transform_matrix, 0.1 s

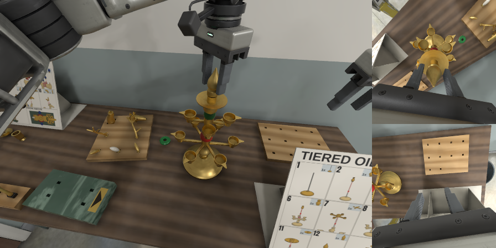R 453 -319 312, 17 3 -98, 15 -99 0, 48. L 448 -8 342, -1 0 -100, 78 63 -1, 44. Base. Head 8 45. Camera 121 11 530, 70 10 -71, 14 -99 0
right matrix: 0.974 0.151 0.171 0.453 0.149 -0.988 0.028 -0.319 0.173 -0.001 -0.985 0.312; gripper: 0.048
left matrix: -0.625 0.780 -0.007 0.448 0.780 0.625 0.000 -0.008 0.004 -0.006 -1.000 0.342; gripper: 0.044
base: 0.000 0.000 0.000
head: 0.139 0.787

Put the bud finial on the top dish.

right matrix: 0.974 0.151 0.171 0.453 0.149 -0.988 0.027 -0.319 0.173 -0.001 -0.985 0.312
left matrix: -0.626 0.780 -0.008 0.448 0.780 0.626 0.000 -0.008 0.005 -0.006 -1.000 0.342
